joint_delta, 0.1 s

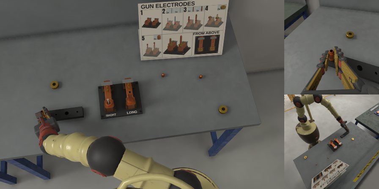R joints -40 13 57 74 -105 29 -47, 667 373 69, 77 4 -64, 5 -100 0, 15. Torso joints 274. Camera 38 174 1428, 35 -17 -92, -44 -90 0

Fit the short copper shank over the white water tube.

R500497495505505499494493
